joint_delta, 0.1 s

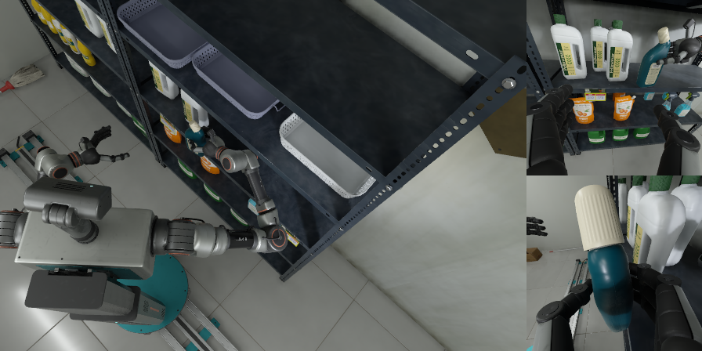R joints 7 59 -2 118 -89 46 -117, 539 -264 162, 64 67 -38, 72 -69 0, 44, tips 0 -36 145, 23 22 147, 0 26 146, -23 28 146. L joints 11 19 -9 136 -129 67 -103, 479 58 164, 63 -73 -26, -76 -66 0, 118, tips 0 68 145, 23 -67 146, 0 -67 146, -23 -67 146. Torso joints 640. Base. Camera -213 -408 1465, 41 -9 -91, 2 -99 11

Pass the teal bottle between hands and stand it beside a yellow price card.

R593464420548364513654486t500530491i500483495m500483495r500484496 L518473477491458510514501t500500500i500500500m500500500r500500500 B500500500
